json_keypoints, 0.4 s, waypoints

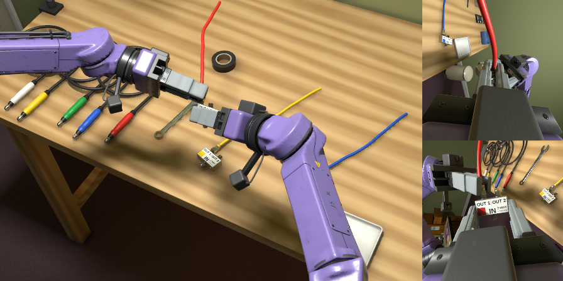R 574 46 1054, 4 91 -40, 61 -34 -71, 54. L 598 88 1075, 34 -90 -27, -19 -34 92, 11. Camera 92 -437 1865, 43 44 -79, 63 -77 -8
{"right": {"points": [569.4, -63.3, 1102.0, 551.3, 59.0, 1079.9, 596.6, 33.8, 1027.2]}, "left": {"points": [558.1, 196.9, 1106.7, 595.3, 83.2, 1088.7, 601.3, 93.7, 1060.6]}}

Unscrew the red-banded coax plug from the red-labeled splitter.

{"right": {"points": [570.0, -62.5, 1103.2, 555.3, 57.9, 1076.4, 594.5, 35.5, 1030.8]}, "left": {"points": [560.0, 162.5, 1161.8, 603.7, 78.8, 1086.5, 598.9, 97.9, 1067.5]}}
